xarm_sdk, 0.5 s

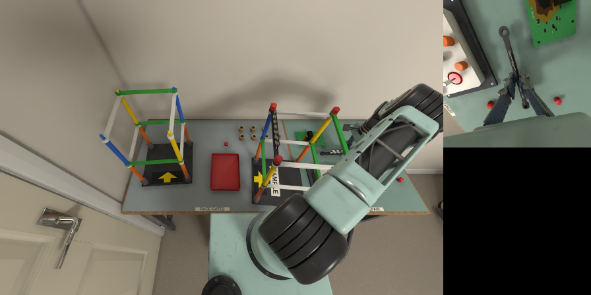R 452 -478 42, 0 0 -100, 100 -2 0, 11. Base. Head 0 57. Camera -10 135 808, 54 0 -84, 0 -100 0
arm.set_servo_cartesian([452.1, -478.0, 41.6, 179.8, 0.1, 88.7])
arm.set_gripper_position(66)
base.move(0.0, 0.0, 0.0)
head.move(-0.1, 57.4)

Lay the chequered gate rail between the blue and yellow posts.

arm.set_servo_cartesian([474.5, -405.6, 120.1, 180.2, 0.1, 89.2])
arm.set_gripper_position(1)
base.move(-0.1, -0.2, 0.0)
head.move(-0.2, 57.3)
